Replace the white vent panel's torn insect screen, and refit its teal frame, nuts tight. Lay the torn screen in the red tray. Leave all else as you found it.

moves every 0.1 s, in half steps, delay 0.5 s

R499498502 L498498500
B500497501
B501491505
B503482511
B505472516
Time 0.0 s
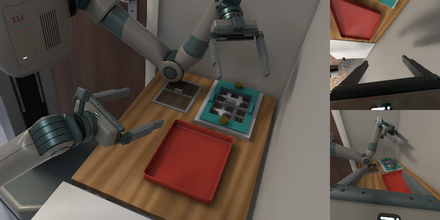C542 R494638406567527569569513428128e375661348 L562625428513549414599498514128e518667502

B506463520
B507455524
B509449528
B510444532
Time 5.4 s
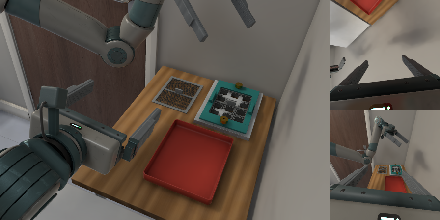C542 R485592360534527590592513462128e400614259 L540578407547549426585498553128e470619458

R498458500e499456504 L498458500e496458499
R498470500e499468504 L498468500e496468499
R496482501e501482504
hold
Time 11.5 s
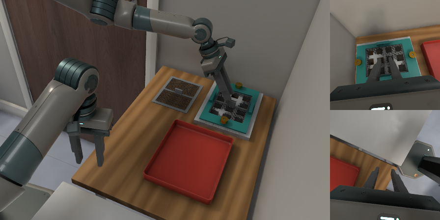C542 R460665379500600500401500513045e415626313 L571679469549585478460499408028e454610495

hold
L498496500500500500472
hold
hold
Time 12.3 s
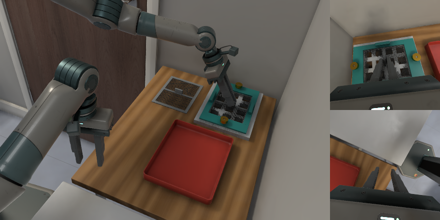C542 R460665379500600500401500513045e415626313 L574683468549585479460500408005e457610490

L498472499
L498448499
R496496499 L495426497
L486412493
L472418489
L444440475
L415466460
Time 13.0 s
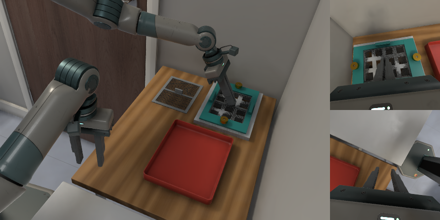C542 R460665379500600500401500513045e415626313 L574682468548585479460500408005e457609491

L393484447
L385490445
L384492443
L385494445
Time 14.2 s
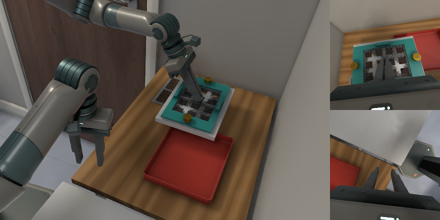C542 R460665379500600500401500513045e415626313 L534667449549585480461501408005e431618513

L384494443e460528496
L384496443e460530490
L385496445e459532484
L389498446e457536478
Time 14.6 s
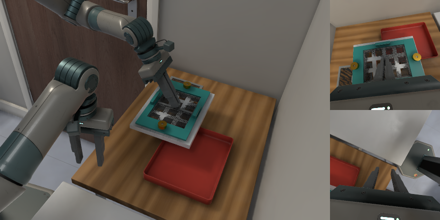C542 R460665379500600500401500513045e415626313 L514667440549585480461500408005e422623515

L413504458e464530480
L443514471e472522487
L472516487e482510494
L486514493e489504499
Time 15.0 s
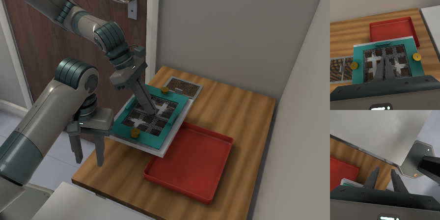C542 R460665379500600500401500513045e415626313 L495667431549585479461500408005e415628513

Le496502499
hold
hold
hold
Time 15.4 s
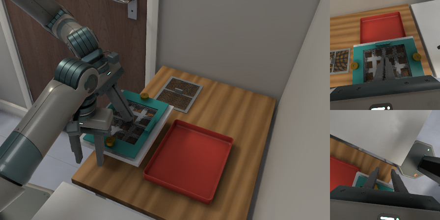C542 R460664379500600500401500513045e415626313 L481669424548585479460500408005e409633511

L498502499
L498512499
L496526499
L496532499
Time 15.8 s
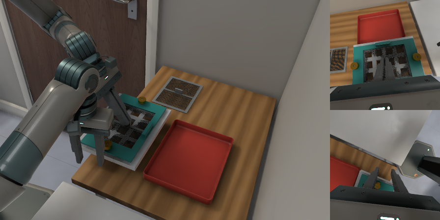C542 R460665379500600500401500513045e415626313 L480671424548585479460500408005e408633511

L496536501
L498534500
L496526499
L496518499
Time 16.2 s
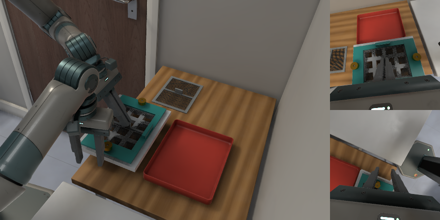C542 R460665379500600500401500513045e415626313 L480674424548585479460500408005e407634510

L498508499
L498508499500500500527
L498504499
hold
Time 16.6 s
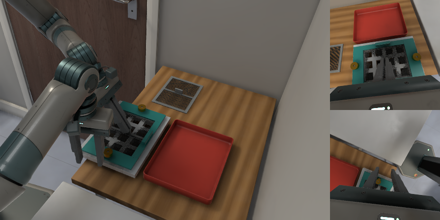C542 R460665379500600500401500513045e415626313 L480681424548585479460500408005e404635510

hold
hold
hold
hold
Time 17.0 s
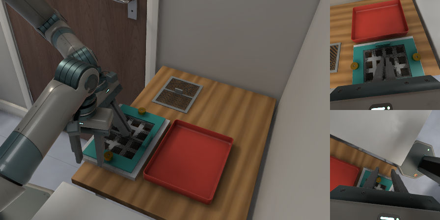C542 R460664379500600500401500513045e415626313 L480683424548585479460500408032e404635510

hold
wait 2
L498500499
hold
hold
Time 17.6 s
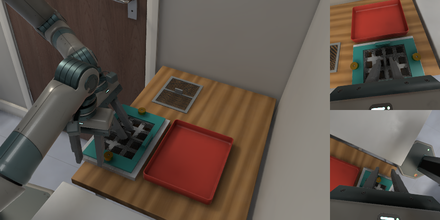C542 R460665379500600500401500513045e415626313 L480683424548585479460500408032e403635510

hold
R504502517500498500500e518486506 L498478500
R514506538500496500500e534470512 L498458500502502500500
R525510566500494500500e555452529 L502442508510516498500
R533516582500494500500e554456550 L506440515522536496503
R533526582502494500500 L507454521538564496500
R528534569502494500500 L508470523552588495504
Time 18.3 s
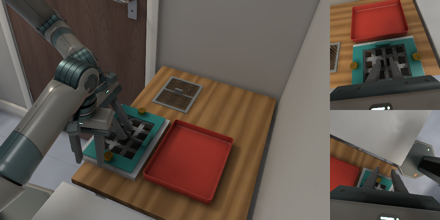C542 R460665380500600500401500513045e415626313 L480683424548585479460500408032e403635510

R515534542 L508484525559604495500
R507526519 L509488529559612495500
R499514504 L510492531555614498500
L510492532551616499504
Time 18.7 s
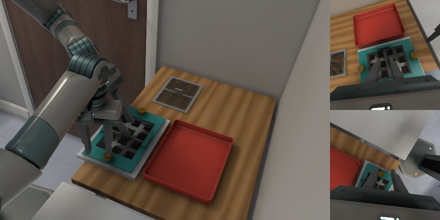C542 R466668393500600499400500509045e424619321 L481674426546586480443511418035e413628514

R498500499 L510492532548618500500
L510492532546618503500
L510492531542620504500
L510492531538620505504
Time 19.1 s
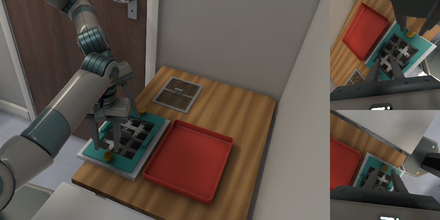C542 R468673398500600500400500507045e425619326 L483672431537592484408533478037e429614520

L510492531534622506500
L510492531531624509500
L510492531529624509500
L509492529525624510500
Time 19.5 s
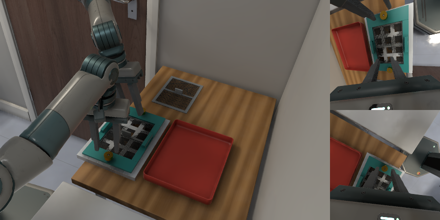C542 R468673398500600500400500507045e425619326 L485671436526596489420528552041e439601523

L509494527521624511500
L506498525518624514500
L506504525514612513500
L508510523509594512500
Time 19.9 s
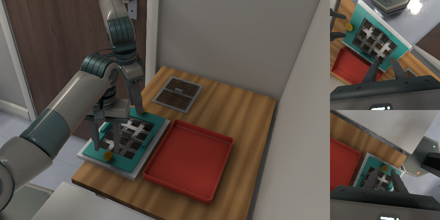C542 R468673398500600500400500507045e425619326 L487670442515599493478510597045e445592524

L506516517504560507500
L502520510
L499514504
L498506500502502500500
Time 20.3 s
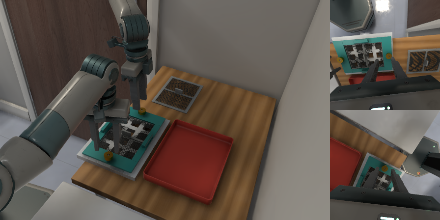C542 R468673398500600500400500507045e425619326 L489670447504600498549500587045e449586523

hold
hold
hold
hold
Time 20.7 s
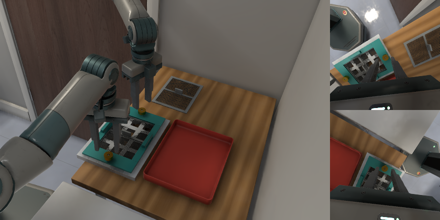C542 R468673398500600500400500507045e425619326 L490674449500600499570500571045e450586522

hold
hold
R498510500500502500495 L498508500500500500495
R498522500 L499520502500502500500
R500540500500504500500 L499536502
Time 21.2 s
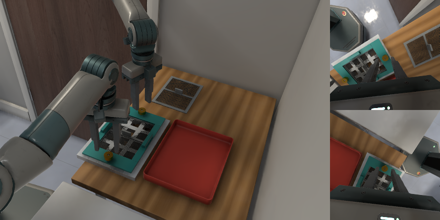C542 R468673398500600500400500507045e425619326 L490674449500600500571500571045e450586522

R500548500 L499546502500502500500
R500544498 L498542500
R498530499 L498530499
R498516499 L498514499
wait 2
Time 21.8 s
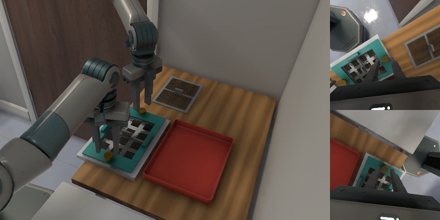C542 R468678399500600500400500509040e423621327 L490678450500600500571500570040e450588521

R498498499500500500477 L498498499500500498477
hold
hold
L498498500500500500500
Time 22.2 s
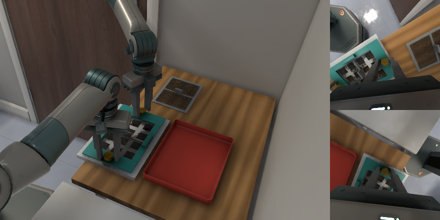C542 R468684399500600500400500509040e422622327 L490684450500600500571500570040e450590520

hold
hold
R498498499500484500500 L498498500500484500490
R498498499500466500500 L498498500500464500500
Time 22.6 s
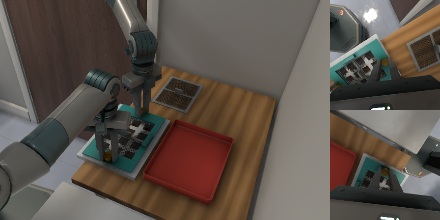C542 R468684399500600500400500509026e422622327 L490684450500600500571500570025e449590520

R498498499500440500500 L498498500500438500500
R498498499500418500500 L498498500500416500500
R498498499500392500500 L498498499500392500500
R498498499500374500500 L498498499500374500500
R498498499500362500500 L498498499500364500500
R498498499500360500500 L500498498500360500500
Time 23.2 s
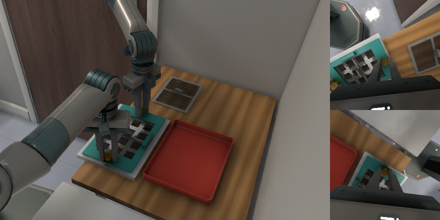C542 R468684399500600500400500491025e423621326 L490684450500600500558500582025e449591520

R498498499500358500500 L500498498500358500500
R497498497500358500500 L500498498500358500500
R497498497500358500500 L498498499500358500500
R497498497500358500500 L498498500500358500500
